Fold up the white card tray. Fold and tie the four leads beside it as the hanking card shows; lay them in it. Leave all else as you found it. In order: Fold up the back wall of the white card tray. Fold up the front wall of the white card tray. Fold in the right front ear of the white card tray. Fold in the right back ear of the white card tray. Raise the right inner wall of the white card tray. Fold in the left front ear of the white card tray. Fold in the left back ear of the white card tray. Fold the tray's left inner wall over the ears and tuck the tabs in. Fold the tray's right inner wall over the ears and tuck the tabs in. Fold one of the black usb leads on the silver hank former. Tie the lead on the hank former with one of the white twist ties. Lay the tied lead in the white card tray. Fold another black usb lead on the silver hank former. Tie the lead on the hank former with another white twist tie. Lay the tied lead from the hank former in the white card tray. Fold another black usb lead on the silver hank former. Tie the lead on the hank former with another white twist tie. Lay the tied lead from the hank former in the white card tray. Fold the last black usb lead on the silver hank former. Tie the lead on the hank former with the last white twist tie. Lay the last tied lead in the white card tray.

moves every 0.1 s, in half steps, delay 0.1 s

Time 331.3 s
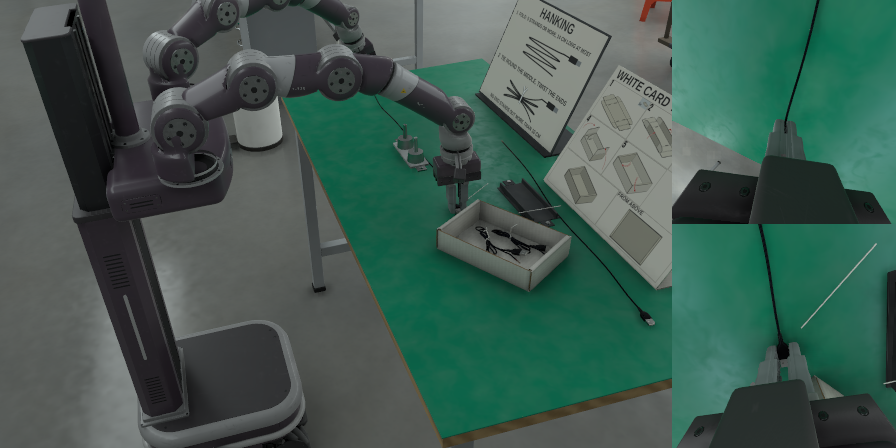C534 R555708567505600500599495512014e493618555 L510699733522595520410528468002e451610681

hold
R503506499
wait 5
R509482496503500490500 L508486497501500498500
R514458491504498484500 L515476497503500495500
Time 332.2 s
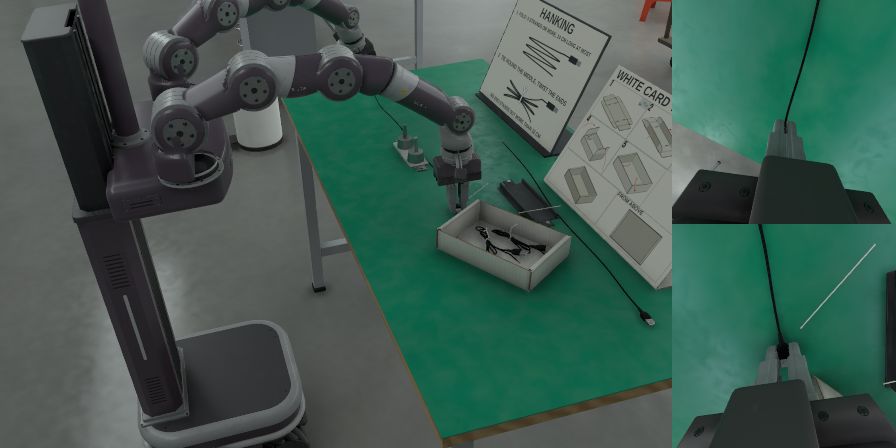C534 R557706567509600502599491512014e492616554 L511698733523595520410529468002e451610681

R513440488503496481500 L518468496504500493500
R508436488502496483500 L515466497504500493500
R509436491502498483500 L517468497503500495500
R511442492503498486500 L517472497503500495500
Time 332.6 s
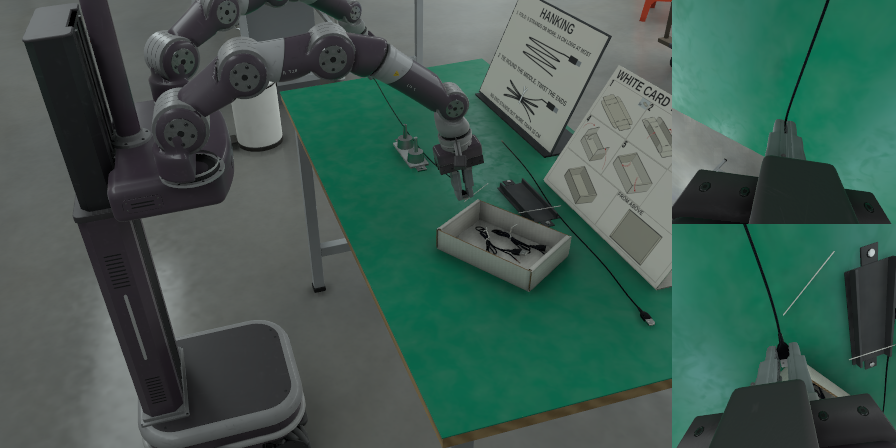C534 R559694566520598503597479514014e488603552 L514692732527594522411533468002e451607679

R507464495501498489500 L512482499
hold
hold
hold
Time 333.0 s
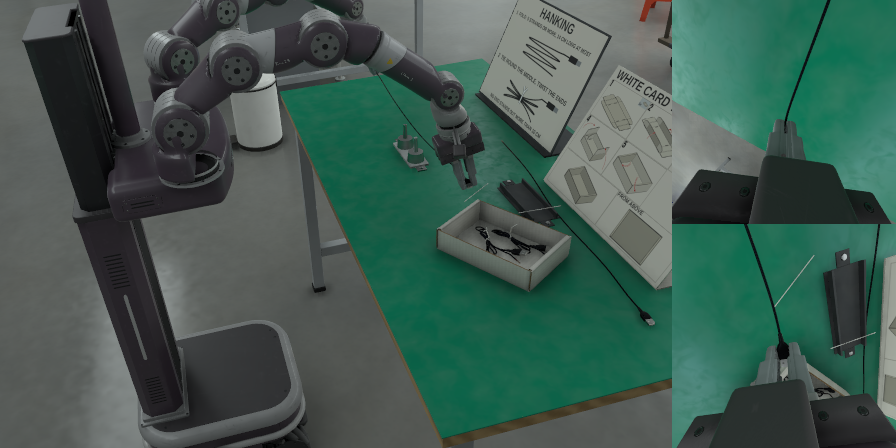C534 R560690565525597504596475515014e486599552 L516690732528593523411534469002e451606679

hold
L497496496
L496494495
hold
